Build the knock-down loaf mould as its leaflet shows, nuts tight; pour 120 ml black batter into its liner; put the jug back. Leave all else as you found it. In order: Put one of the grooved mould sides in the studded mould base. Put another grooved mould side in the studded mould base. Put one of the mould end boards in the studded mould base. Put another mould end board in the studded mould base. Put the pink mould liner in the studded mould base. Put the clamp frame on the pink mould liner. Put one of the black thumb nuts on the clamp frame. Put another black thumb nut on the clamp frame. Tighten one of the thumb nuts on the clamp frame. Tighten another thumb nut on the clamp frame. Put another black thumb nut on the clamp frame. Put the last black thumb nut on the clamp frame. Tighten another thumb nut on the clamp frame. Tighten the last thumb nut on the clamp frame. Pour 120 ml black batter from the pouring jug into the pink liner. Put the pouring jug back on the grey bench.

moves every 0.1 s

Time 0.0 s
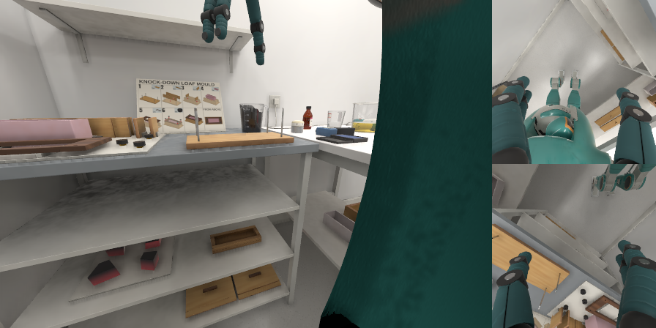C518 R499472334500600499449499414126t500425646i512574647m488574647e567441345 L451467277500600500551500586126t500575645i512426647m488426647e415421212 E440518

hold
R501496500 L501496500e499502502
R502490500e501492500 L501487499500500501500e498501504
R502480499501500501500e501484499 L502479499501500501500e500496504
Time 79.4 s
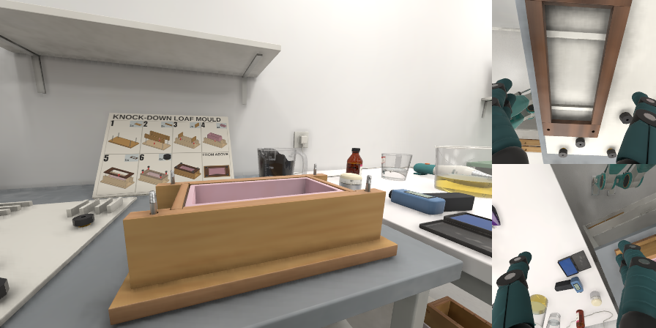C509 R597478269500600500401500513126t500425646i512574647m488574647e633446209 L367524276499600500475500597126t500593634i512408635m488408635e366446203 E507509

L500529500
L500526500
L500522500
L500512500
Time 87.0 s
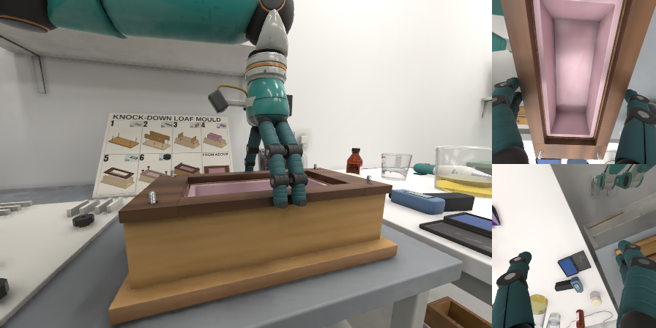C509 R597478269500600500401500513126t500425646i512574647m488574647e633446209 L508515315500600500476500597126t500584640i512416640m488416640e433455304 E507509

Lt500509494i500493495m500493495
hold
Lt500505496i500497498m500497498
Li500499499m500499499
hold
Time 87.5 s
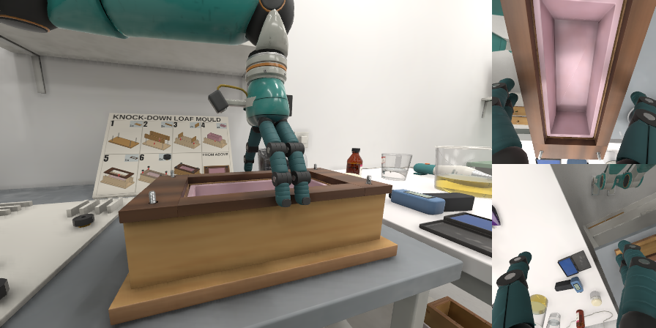C509 R597478269500600500401500513126t500425646i512574647m488574647e633446209 L508515315500600500476500597126t500591635i512410636m488410636e433455304 E507509

L500490500
L500473500
L496464501500502500500t500492506i500507505m500507505
L489468502500506500500t500488508i500510507m500510507
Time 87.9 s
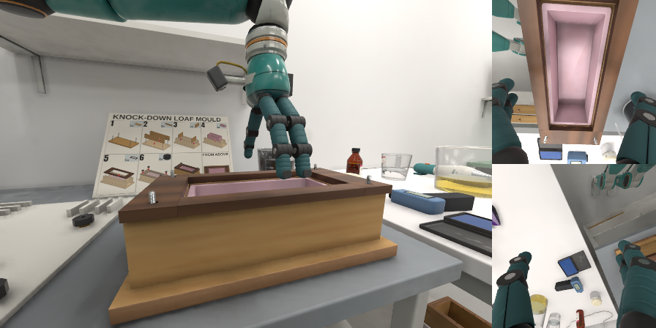C509 R597478269500600500401500513126t500425646i512574647m488574647e633446209 L507506315500600500477500597126t500590636i512411637m488411637e433450303 E507509

L481478503500510500500t500488508i500510507m500510507
L473487503500515500500t500488507i500510507m500510507
L469493502500518500500t500490504i500510505m500510505
L468496501499518500500t500491502i500512503m500512503
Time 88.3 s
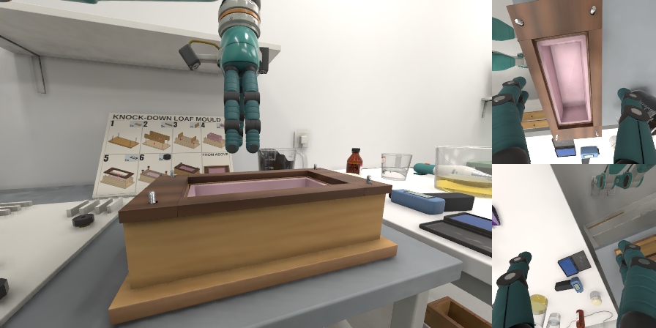C509 R597478269500600500401500513126t500425646i512574647m488574647e633446209 L496499316500600501497499600126t500575645i512424645m488424645e423448301 E507509

L469497499499516500500i500512501m500512501
L470498498500515500500t500497500i500512500m500513500
L470499497500515501500t500497500i500512500m500512500
L471500496500515501500t500491500i500512500m500512500
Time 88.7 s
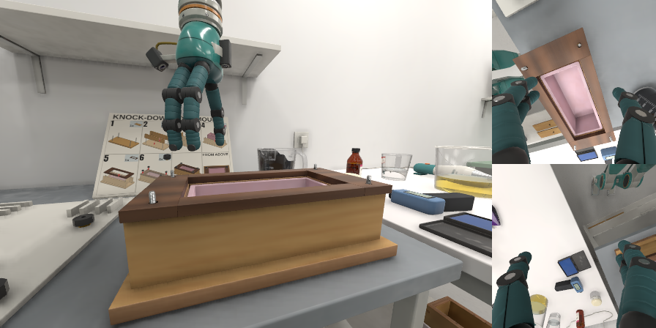C509 R597478269500600500401499513126t500425646i512574647m488574647e633446209 L485498316500600501518499598114t500569646i512438647m488438647e410449297 E507509

L471501494500514500500t500491500i500512500m500512500e473499487
L471503493499514500500t500491499i500512500m500512500
L472503492499513500500t500492499i500512500m500512500
L473504491500512500500t500492500i500512500m500512500
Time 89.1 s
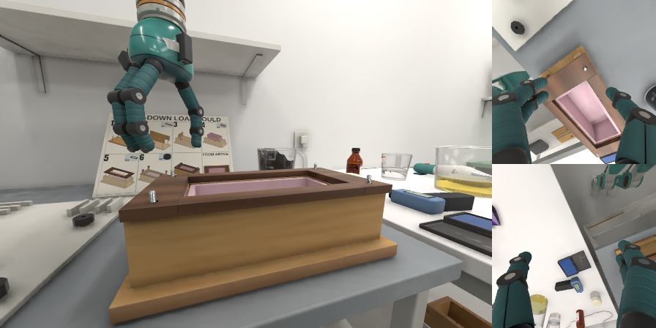C509 R597478269500600500401500513126t500425646i512574647m488574647e633446209 L471499313500600500541500591085t500557645i512454647m488455647e399450292 E507509

L473505490500511500500t500491500i500512500m500512500
L473506489500511501500t500490500i500512500m500512500
L474507487500510501500t500489500i500511500m500510500
L474507485500510500500t500490500i500505500m500505500
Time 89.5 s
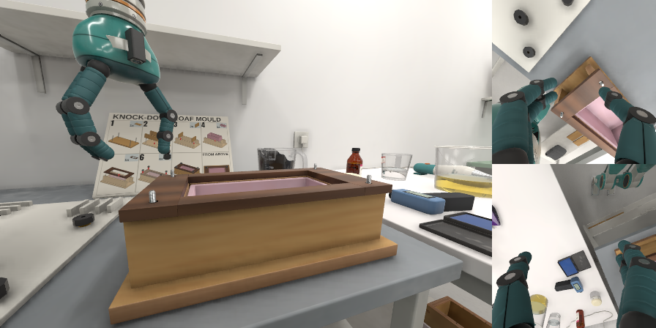C509 R597478269500600500401499513126t500425646i512574647m488574647e633446209 L460501309500600501554499584063t500547646i512467647m488467647e388451284 E507509

L475509484499509500500t500490500i500504500m500504500
L475510483499508500500t500488500m500502500
L476511482500507500500t500498500i500503500m500503500
L477511481500506500500t500491498i500508498m500509498
